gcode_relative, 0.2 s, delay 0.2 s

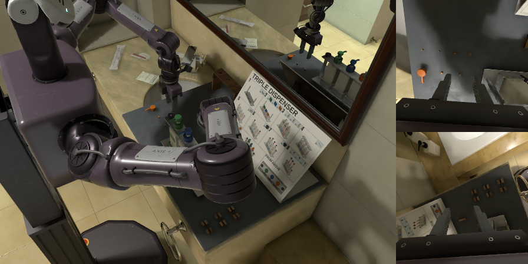R 440 -272 229, 24 -19 -95, -90 31 -29, 46. L 463 230 131, -1 -1 -100, 1 -100 1, 42. Base. Camera 31 -716 1080, 35 58 -73, 87 -50 1

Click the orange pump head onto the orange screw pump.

T1 G91 G1 X-0.1 Y0.4 Z0.2
T2 G91 G1 X-12.4 Y42.0 Z-18.3
